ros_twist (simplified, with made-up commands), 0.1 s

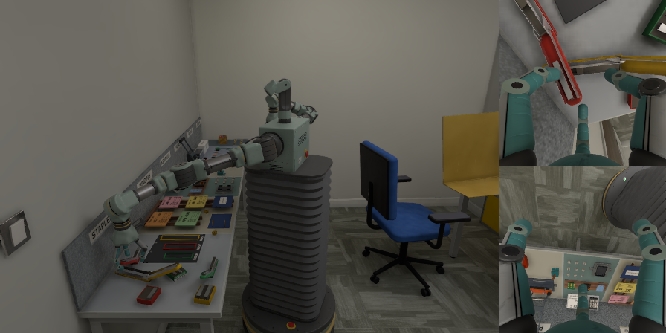R 241 -421 313, 0 0 -100, 0 100 0, 142, tips 0 -82 147, 71 41 147, -71 41 147. L 397 724 82, 3 -6 -100, -89 -46 0, 71, tips 0 42 146, 38 -22 146, -38 -22 146. Base. Camera -468 1457 799, 40 -85 -33, -91 -42 -3

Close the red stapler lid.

right_twist: {linear: {x: 0.000, y: 0.000, z: 0.000}, angular: {x: 0.00, y: 0.00, z: 0.00}}
right_gripper: {position: 0.142}
right_thumb: {thumb_x: 0.000, thumb_y: 0.000, thumb_z: 0.000}
right_index: {index_x: 0.000, index_y: 0.000, index_z: 0.000}
right_middle: {middle_x: 0.000, middle_y: 0.000, middle_z: 0.000}
left_twist: {linear: {x: 0.026, y: -0.046, z: -0.026}, angular: {x: 0.00, y: 0.00, z: 0.00}}
left_gripper: {position: 0.063}
left_thumb: {thumb_x: 0.000, thumb_y: -0.027, thumb_z: -0.031}
left_index: {index_x: -0.019, index_y: 0.015, index_z: -0.031}
left_middle: {middle_x: 0.024, middle_y: 0.010, middle_z: -0.030}
cmd_vel: {linear: {x: 0.000, y: 0.000}, angular: {z: 0.00}}
